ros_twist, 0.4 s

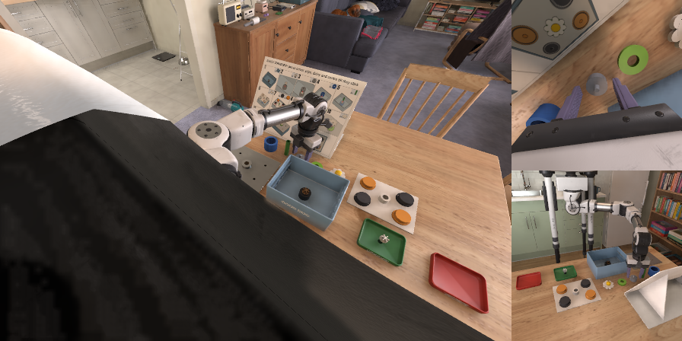R 759 237 30, 0 0 -100, -30 -95 0, 57. Base. Camera 230 47 589, 49 39 -78, 62 -78 0

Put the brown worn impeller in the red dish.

twist: {linear: {x: -0.047, y: -0.032, z: 0.174}, angular: {x: 0.00, y: -0.01, z: -0.05}}
gripper: {position: 0.044}
cmd_vel: {linear: {x: 0.000, y: 0.000}, angular: {z: 0.000}}
